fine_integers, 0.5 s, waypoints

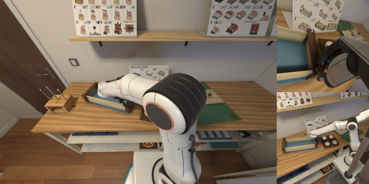R 510 251 1009, 1 1 -100, 63 -77 0, 19, tips 20 46 176, 34 87 177, 9 86 177, -14 58 83, -30 59 75. Base. Head 0 44. Camera 23 158 1614, 72 0 -69, 0 -100 0
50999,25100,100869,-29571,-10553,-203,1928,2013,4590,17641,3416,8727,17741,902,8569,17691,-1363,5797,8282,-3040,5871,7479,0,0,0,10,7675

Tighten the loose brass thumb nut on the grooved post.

51179,25174,100877,-30963,5644,-73,445,2399,6315,17140,3274,8015,17504,896,8023,17446,-1479,6022,7958,-3034,5938,7273,2,-2,-1,15,7674
